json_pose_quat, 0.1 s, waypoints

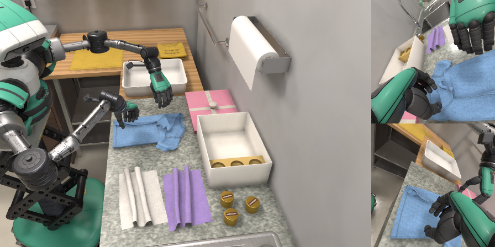R 434 -97 112, 0 1 -100, 33 95 1, 28, tips 15 25 124, 21 68 125, 4 69 125, -12 69 122, -28 71 110. L 583 15 119, 0 0 -100, -35 94 0, 28, tips 15 -25 124, 21 -69 125, 4 -68 125, -13 -69 122, -28 -71 109. Base. Camera 552 -1064 890, 11 76 -64, 99 -14 0
{"right": {"position": [0.434, -0.097, 0.112], "rotation": [0.002, 0.165, 0.986, 0.004], "gripper": 0.028, "thumb": [0.015, 0.025, 0.124], "index": [0.021, 0.068, 0.125], "middle": [0.004, 0.069, 0.125], "ring": [-0.012, 0.069, 0.122], "little": [-0.028, 0.071, 0.110]}, "left": {"position": [0.583, 0.015, 0.119], "rotation": [0.001, 0.180, -0.984, 0.000], "gripper": 0.028, "thumb": [0.015, -0.025, 0.124], "index": [0.021, -0.069, 0.125], "middle": [0.004, -0.068, 0.125], "ring": [-0.013, -0.069, 0.122], "little": [-0.028, -0.071, 0.109]}, "base": [0.000, 0.000, 0.000]}

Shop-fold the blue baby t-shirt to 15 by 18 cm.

{"right": {"position": [0.453, -0.129, 0.116], "rotation": [0.001, 0.170, 0.986, 0.002], "gripper": 0.029, "ring": [-0.013, 0.068, 0.122]}, "left": {"position": [0.558, 0.035, 0.123], "rotation": [0.005, 0.189, -0.982, -0.004], "gripper": 0.029, "middle": [0.004, -0.068, 0.126], "ring": [-0.012, -0.069, 0.122]}}
